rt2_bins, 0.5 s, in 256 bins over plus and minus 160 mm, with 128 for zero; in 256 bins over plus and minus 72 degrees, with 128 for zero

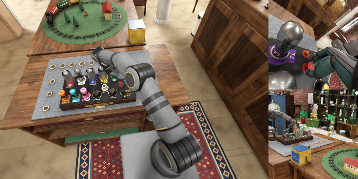R 492 153 85, 0 0 -100, -60 -80 0, 20, tips 13 21 104, 18 54 106, 3 53 105. Base. Head -9 56. Camera 10 149 724, 55 -8 -83, -15 -99 0

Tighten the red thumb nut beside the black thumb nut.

0 128 128 127 128 128 121 149 127 122 128 128 137 128 128 135 128 128 128 128 128 128
